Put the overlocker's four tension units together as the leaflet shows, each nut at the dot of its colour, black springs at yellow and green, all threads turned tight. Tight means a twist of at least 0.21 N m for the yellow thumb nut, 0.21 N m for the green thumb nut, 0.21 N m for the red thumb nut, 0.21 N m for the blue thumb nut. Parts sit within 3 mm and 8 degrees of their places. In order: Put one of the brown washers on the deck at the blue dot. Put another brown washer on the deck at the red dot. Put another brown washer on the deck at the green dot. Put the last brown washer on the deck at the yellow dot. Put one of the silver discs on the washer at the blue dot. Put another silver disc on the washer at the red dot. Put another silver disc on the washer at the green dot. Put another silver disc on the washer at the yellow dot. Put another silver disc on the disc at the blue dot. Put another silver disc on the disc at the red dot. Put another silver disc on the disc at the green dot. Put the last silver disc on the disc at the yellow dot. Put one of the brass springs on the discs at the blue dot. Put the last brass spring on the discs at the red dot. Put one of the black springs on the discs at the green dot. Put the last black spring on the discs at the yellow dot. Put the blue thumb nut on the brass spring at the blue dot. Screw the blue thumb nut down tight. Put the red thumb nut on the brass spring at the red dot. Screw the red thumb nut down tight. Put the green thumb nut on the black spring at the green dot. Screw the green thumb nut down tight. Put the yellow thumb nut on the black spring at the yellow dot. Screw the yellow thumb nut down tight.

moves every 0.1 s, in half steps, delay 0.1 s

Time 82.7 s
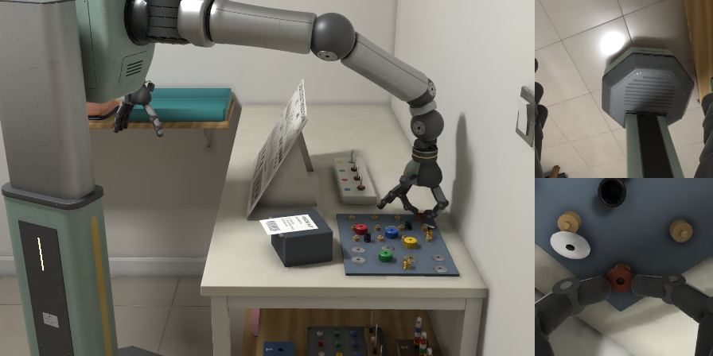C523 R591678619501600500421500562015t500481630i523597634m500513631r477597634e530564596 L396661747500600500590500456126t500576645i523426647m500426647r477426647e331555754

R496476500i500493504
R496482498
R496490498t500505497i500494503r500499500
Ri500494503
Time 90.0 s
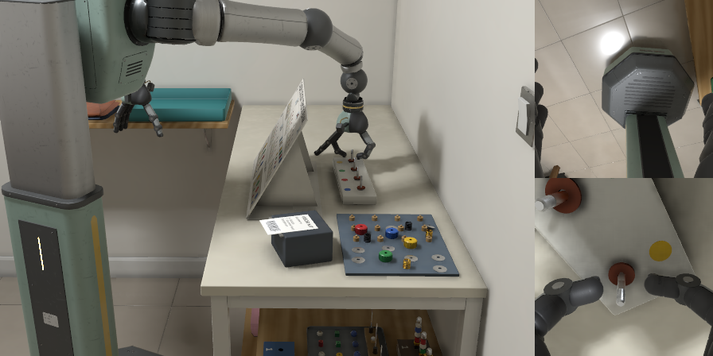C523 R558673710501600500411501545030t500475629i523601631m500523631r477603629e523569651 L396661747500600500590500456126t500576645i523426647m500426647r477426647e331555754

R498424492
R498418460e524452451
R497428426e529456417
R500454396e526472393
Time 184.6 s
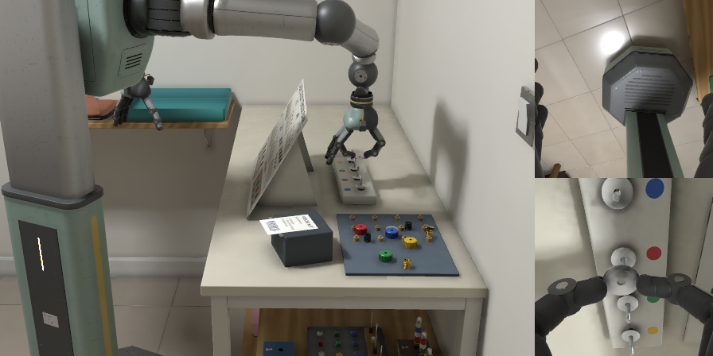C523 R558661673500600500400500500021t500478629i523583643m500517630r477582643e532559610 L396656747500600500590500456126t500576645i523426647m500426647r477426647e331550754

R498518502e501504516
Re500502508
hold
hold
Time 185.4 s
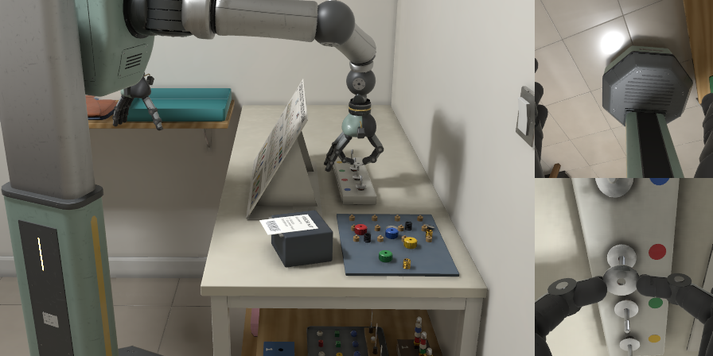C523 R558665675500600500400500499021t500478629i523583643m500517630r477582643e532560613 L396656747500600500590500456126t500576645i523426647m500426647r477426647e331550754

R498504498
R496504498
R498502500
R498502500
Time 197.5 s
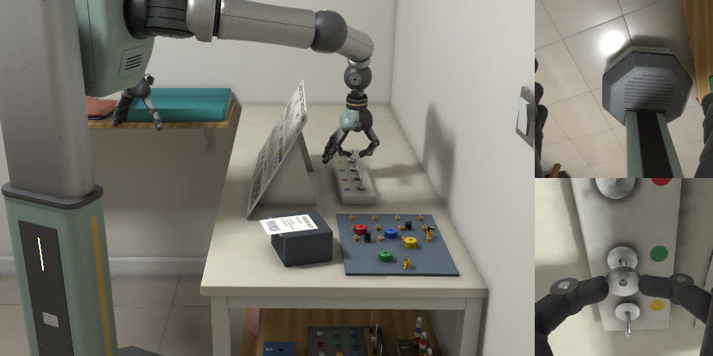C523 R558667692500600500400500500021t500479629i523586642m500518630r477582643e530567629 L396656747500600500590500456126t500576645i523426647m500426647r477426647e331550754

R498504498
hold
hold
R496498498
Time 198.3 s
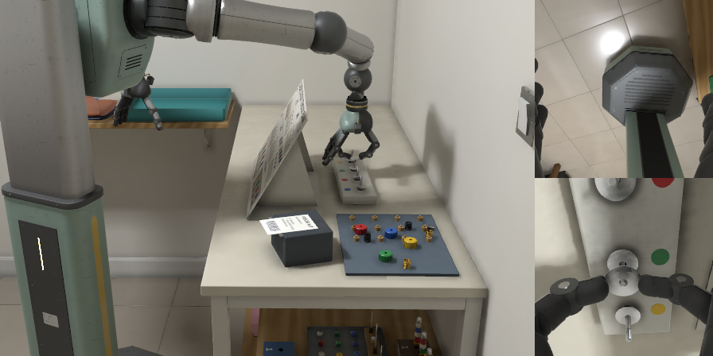C523 R558668692500600500400500500021t500479629i523586642m500518630r477582643e530568630 L396656747500600500590500456126t500576645i523426647m500426647r477426647e331550754

R498520500
R496518500
R496514498
R498508498t500503498i500504497m500496499
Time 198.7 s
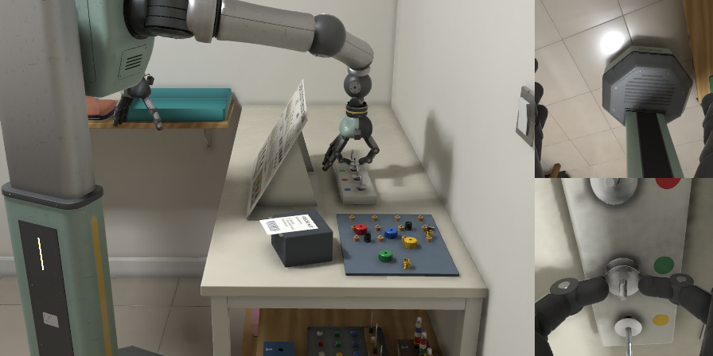C523 R558672692500600500400500500021t500479629i523586642m500518630r477582643e529570631 L396656747500600500590500456126t500576645i523426647m500426647r477426647e331550754

R498504500t500501500i500502499m500499500
Rt500499500i500501500m500501500
hold
R496496498t500498500
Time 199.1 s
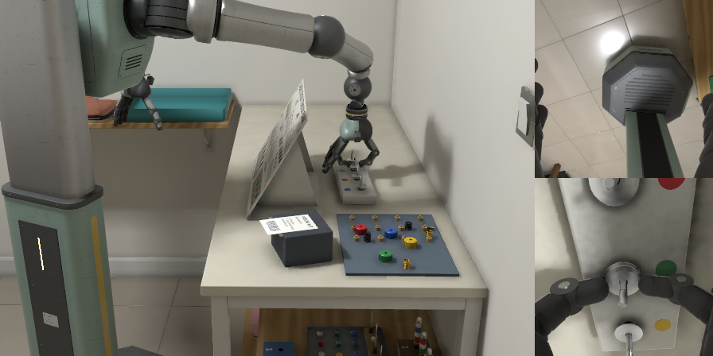C523 R558674692500600500400500500021t500479629i523586642m500519631r477582643e529571631 L396656747500600500590500456126t500576645i523426647m500426647r477426647e331550754

Rt500496500i500507495m500504500r500508495
Rt500496500i500510493m500504500r500512493
Ri500510493r500512492
Ri500509493m500502500r500510494
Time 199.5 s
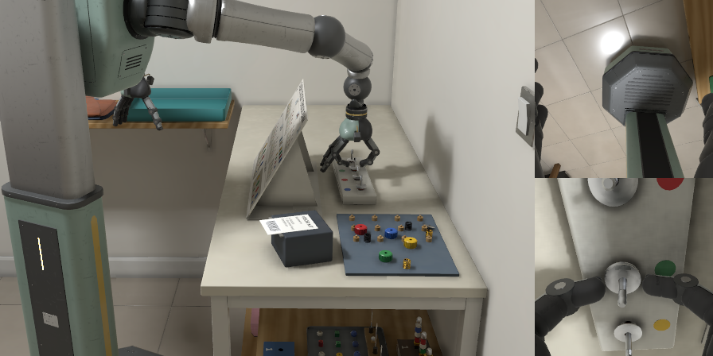C523 R558674692500600500400500500027t500477629i523591639m500521631r477588639e529570631 L396656747500600500590500456126t500576645i523426647m500426647r477426647e331550754

Ri500507494r500508494
Rr500507495
Rr500505496
Ri500504496
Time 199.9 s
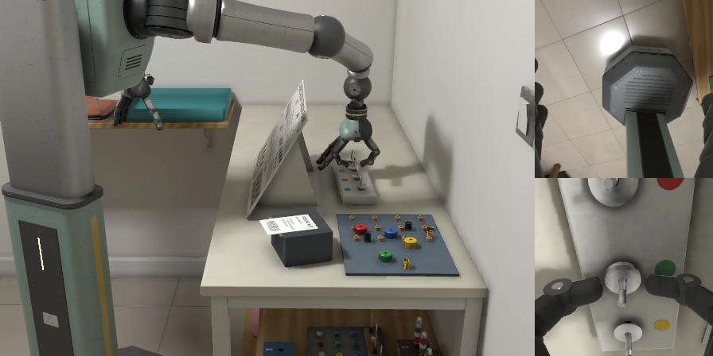C523 R558674692500600500400500500031t500475629i523598633m500523631r477601631e529570631 L396656747500600500590500456126t500576645i523426647m500426647r477426647e331550754

hold
Ri500503498
R498496498
R498486498i500504496
R498472496i500503497
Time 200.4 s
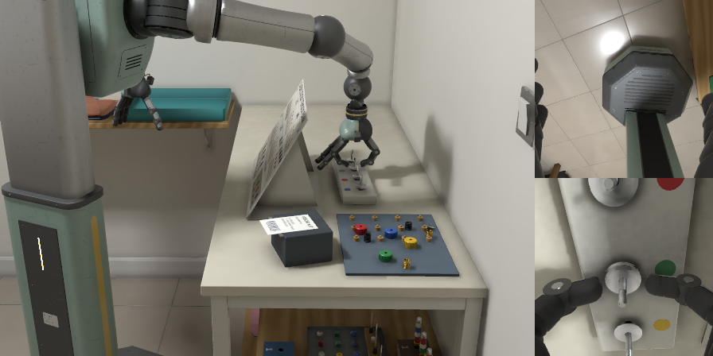C523 R558673692500600500400500500031t500475629i523600632m500523631r477603629e529570631 L396656747500600500590500456126t500576645i523426647m500426647r477426647e331550754

R503452486
R511442468
R523458433
R536482402
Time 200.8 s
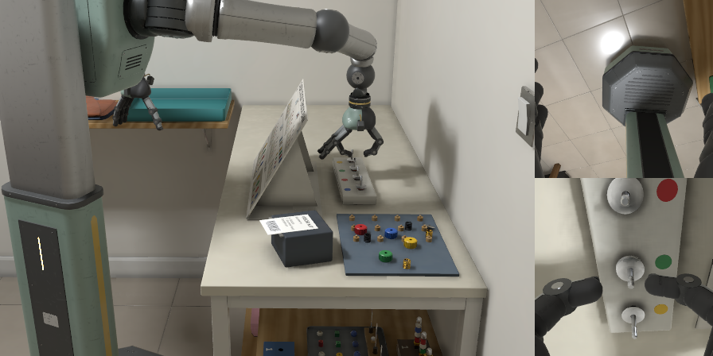C523 R560665689501600500400501500031t500475629i523602629m500523631r477603629e530566626 L396656747500600500590500456126t500576645i523426647m500426647r477426647e331550754

R543496388
R543504386
R543506384
R541504388500502500500
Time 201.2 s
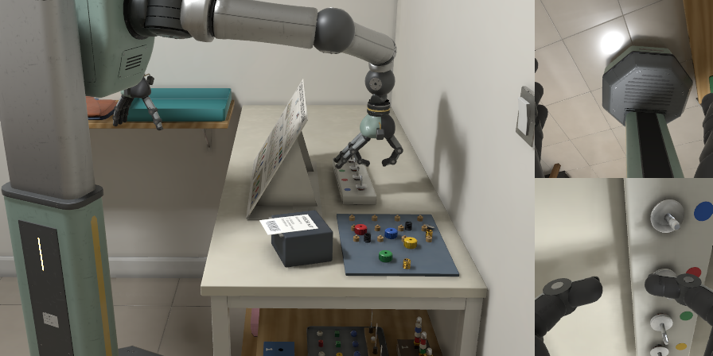C523 R570664663500600500400500500031t500475629i523602629m500523631r477603629e531563609 L396656747500600500590500456126t500576645i523426647m500426647r477426647e331550754

R541504388500514500500
R543506386500530500500
R543506386500552500500
R543506388500570500500
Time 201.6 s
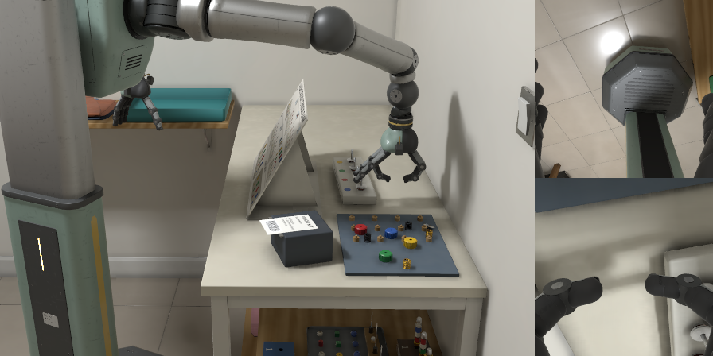C523 R580666639500600500401500516031t500475629i523602629m500523631r477603629e529561596 L396656747500600500590500456126t500576645i523426647m500426647r477426647e331550754

R543506386500578500500
R541508390500574498500
R534514409500554498500
R527522427500532500500
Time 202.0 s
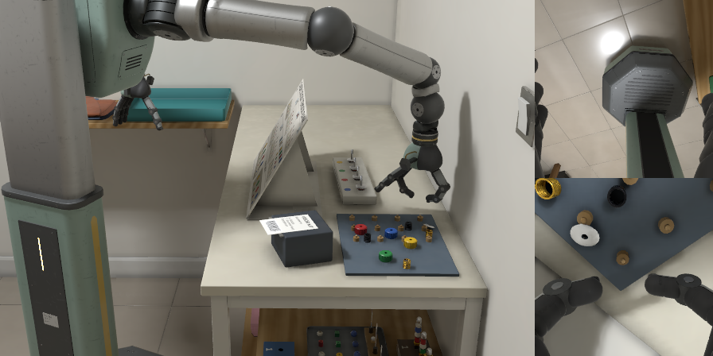C523 R590668615500600500424500565031t500475629i523602629m500523631r477603629e528561590 L396656747500600500590500456126t500576645i523426647m500426647r477426647e331550754

R512526463500512500500
R503526488
R496514500
hold
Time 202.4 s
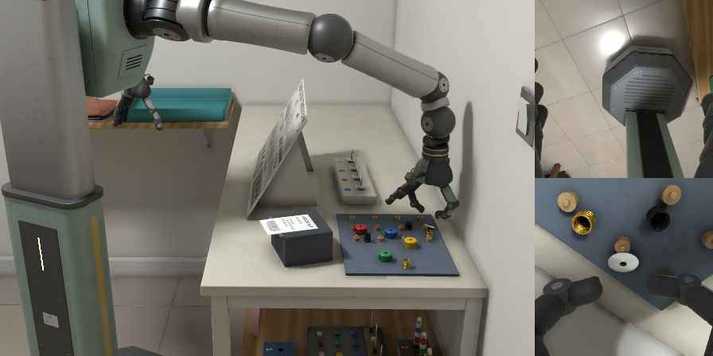C523 R593674608500600500430500572031t500475629i523602629m500523631r477603629e528564593 L396656747500600500590500456126t500576645i523426647m500426647r477426647e331550754

hold
hold
R498510498
R498520498
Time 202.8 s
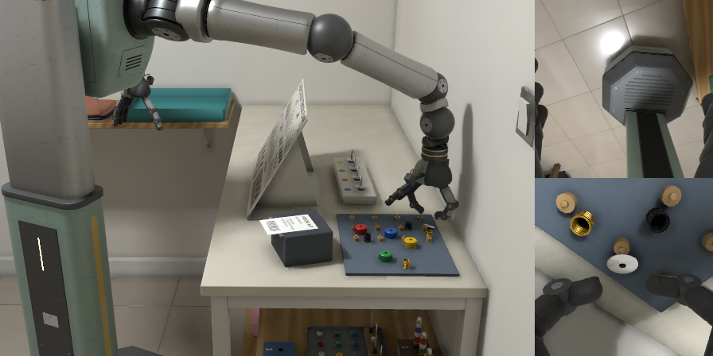C523 R593674608500600500430500572031t500475629i523602629m500523631r477603629e528564593 L396656747500600500590500456126t500576645i523426647m500426647r477426647e331550754

R498526500
R498524500
R496518500
R496512500
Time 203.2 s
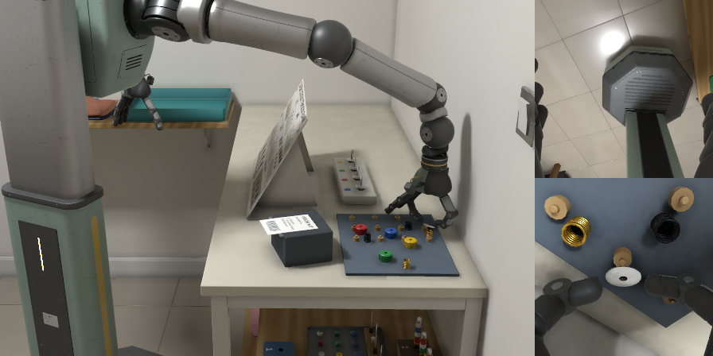C523 R593680608500600500430500572031t500475629i523602629m500523631r477603629e528568596 L396656747500600500590500456126t500576645i523426647m500426647r477426647e331550754

R498506498
R498502498
hold
hold
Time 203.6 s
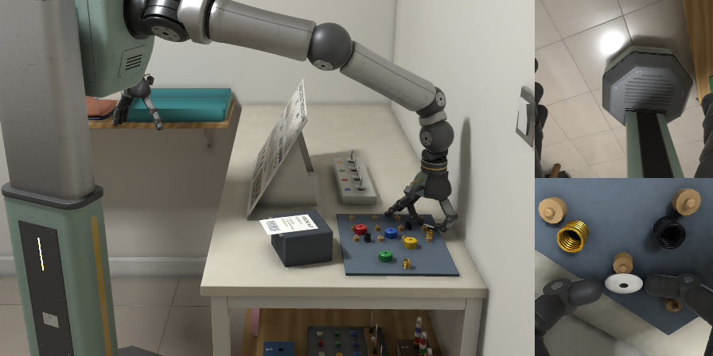C523 R593682608500600500430500572031t500475629i523602629m500523631r477603629e528570597 L396656747500600500590500456126t500576645i523426647m500426647r477426647e331550754

Rt500502500m500498500
Rt500505500m500495500
hold
Rt500504500m500495500
Rt500499499m500499499
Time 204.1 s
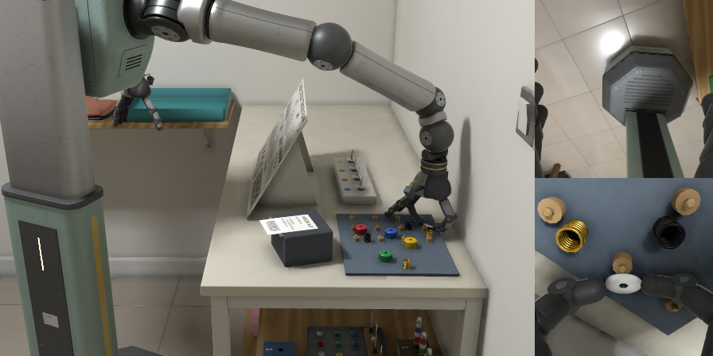C523 R593682608500600500430500572024t500478629i523602629m500520631r477603629e528570597 L396656747500600500590500456126t500576645i523426647m500426647r477426647e331550754

Rt500500499i500496503m500497498r500498502
Ri500495504r500496504
Rt500502499i500494505m500497499r500495504
Rr500496504
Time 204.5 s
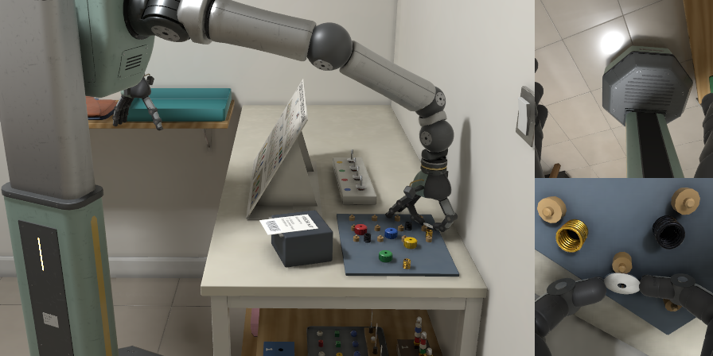C523 R593682608500600500430500571023t500478629i523599632m500519630r477600631e528569597 L396656747500600500590500456126t500576645i523426647m500426647r477426647e331550754

R498498500i500496504r500497503
R500498500i500495504r500497503
R500498502r500498501
R500498502i500499501
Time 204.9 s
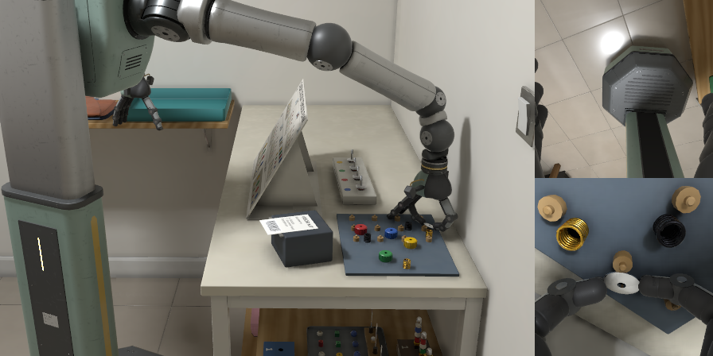C523 R593682608500600500430500571023t500478629i523596635m500518630r477597634e528570597 L396656747500600500590500456126t500576645i523426647m500426647r477426647e331550754

R500498502i500498501m500498500
R500498502
R500500500498502498500i500499500
Rt500502499i500497502m500497499
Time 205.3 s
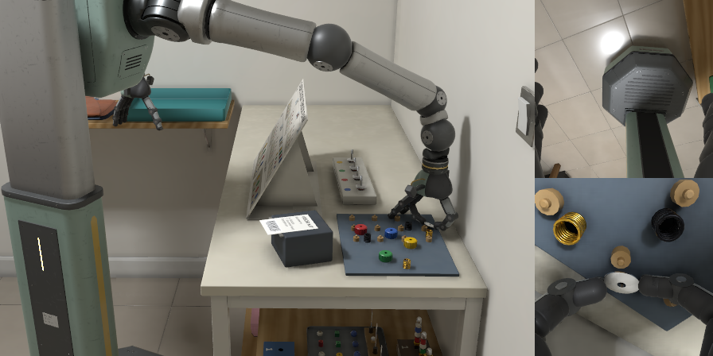C523 R594681609500600501430499571023t500478629i523595636m500518630r477593637e529570599 L396656747500600500590500456126t500576645i523426647m500426647r477426647e331550754

hold
hold
Rt500501500i500498501m500499500r500500501
Rt500500499i500500499m500501500r500501500
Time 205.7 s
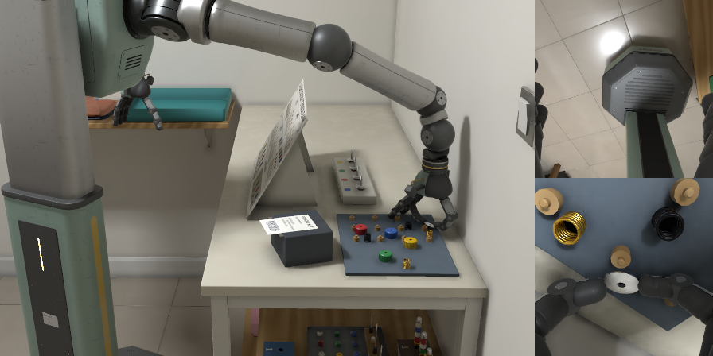C523 R594681609500600500430500572022t500478629i523595635m500518630r477594637e529571599 L396656747500600500590500456126t500576645i523426647m500426647r477426647e331550754

Rt500499500
R498498498m500501500r500499501
Rt500498500i500501500m500501500
Rt500498500i500501500m500502500
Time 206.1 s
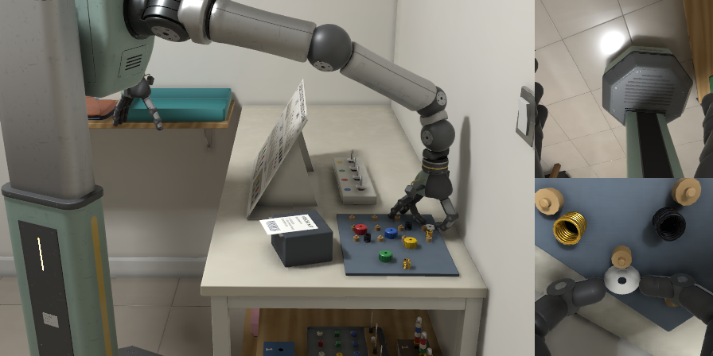C523 R594682609500600500430500572024t500477629i523596634m500519630r477595636e529571599 L396656747500600500590500456126t500576645i523426647m500426647r477426647e331550754

R498498498500500500500t500497500i500499501m500503500
hold
Rr500498502
Ri500499501
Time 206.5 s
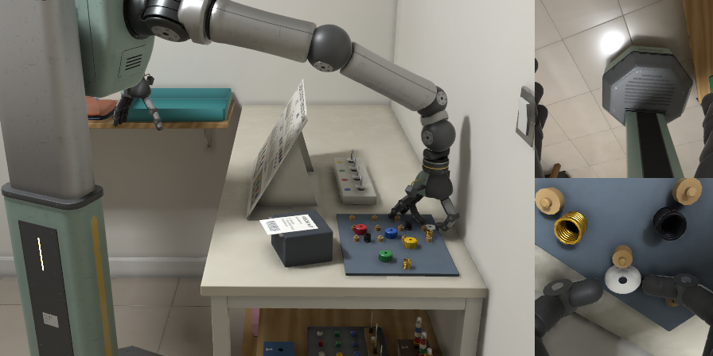C523 R594682609500600500430500572030t500475628i523596634m500522630r477594636e529571599 L396656747500600500590500456126t500576645i523426647m500426647r477426647e331550754

Rr500497502
hold
Ri500499501
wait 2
Rr500499500
R496502496
R496504496
R496506498
R498508498
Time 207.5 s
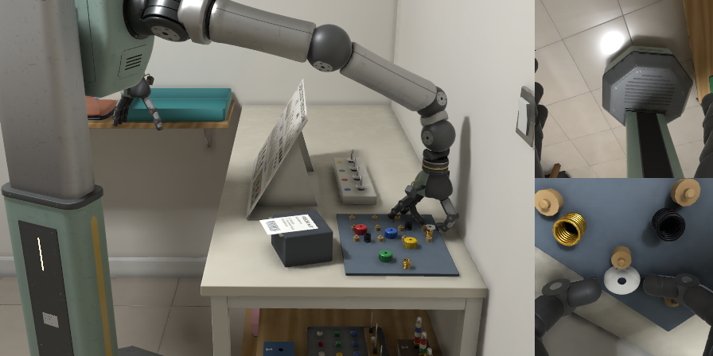C523 R594682609500600501431499572030t500474629i523596635m500522631r477593637e529571599 L396656747500600500590500456126t500576645i523426647m500426647r477426647e331550754

Rr500499500
Rt500502500i500506495m500498500r500509493
Rt500506500i500506495m500495500
Rr500508493
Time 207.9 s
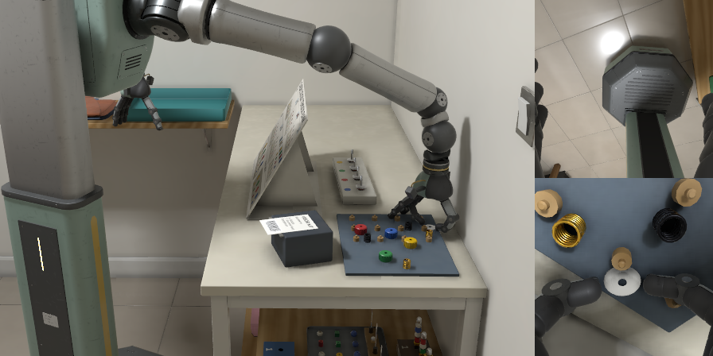C523 R594682608499600502431498572030t500474629i523596634m500522631r477594637e529572600 L396656747500600500590500456126t500576645i523426647m500426647r477426647e331550754

Rm500495500
Rm500495501
Rt500498500m500499500
Rt500500499i500499501m500497498r500502498
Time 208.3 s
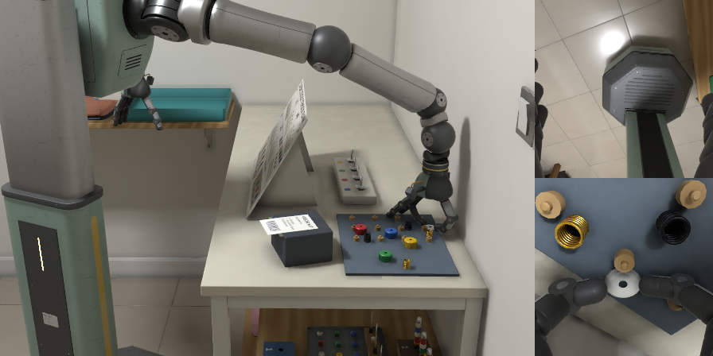C523 R594682608500600500431500572022t500478629i523602630m500518631r477599632e529572600 L396656747500600500590500456126t500576645i523426647m500426647r477426647e331550754

Rt500502499i500494505m500496498r500499501
R496500500r500496503
R496494500i500494505m500495499r500495504
R496486500t500503499i500494505r500494504
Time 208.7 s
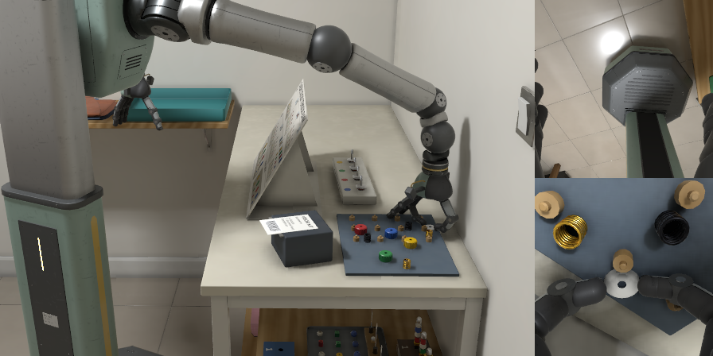C523 R594682608500600500431500572022t500478628i523600632m500518630r477598633e529571599 L396656747500600500590500456126t500576645i523426647m500426647r477426647e331550754

R498478500t500504499i500494505r500494505
R496470500i500494505r500494504
R496464500i500493505m500495498r500494504
R496460498i500496503r500496502
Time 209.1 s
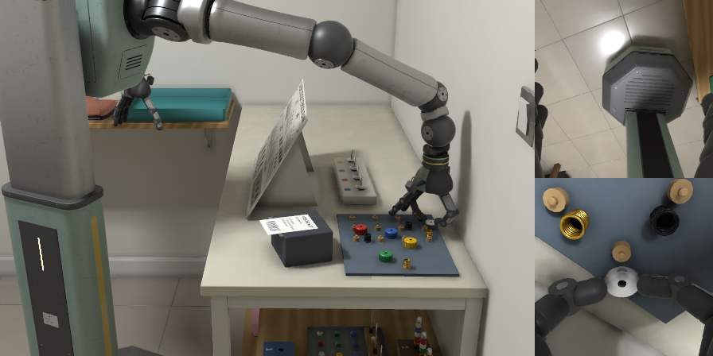C523 R594678608500600500430500572021t500478629i523593637m500517630r477591638e529568597 L396656747500600500590500456126t500576645i523426647m500426647r477426647e331550754

R496474500i500499501r500496502
hold
Rr500496502
Rr500496502
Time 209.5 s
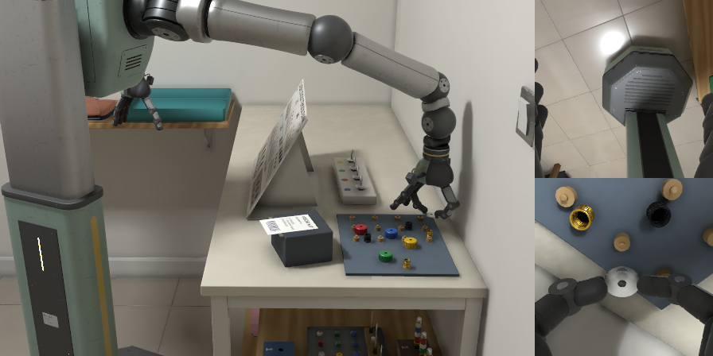C523 R594674608500600500430500572021t500478629i523591639m500517630r477586641e529565594 L396656747500600500590500456126t500576645i523426647m500426647r477426647e331550754

R496496500
R496486498
R496476502
R495464518
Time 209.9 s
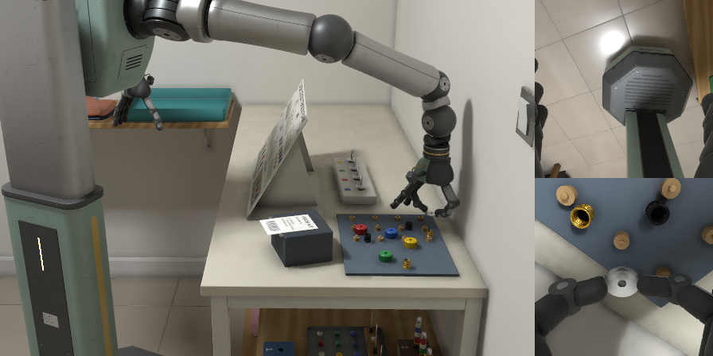C523 R594672608500600500430500572021t500478629i523590639m500517630r477583643e528565594 L396656747500600500590500456126t500576645i523426647m500426647r477426647e331550754

R496458538500498500500
R493464566500494500500
R490476593500492500500
R490484602500490500500
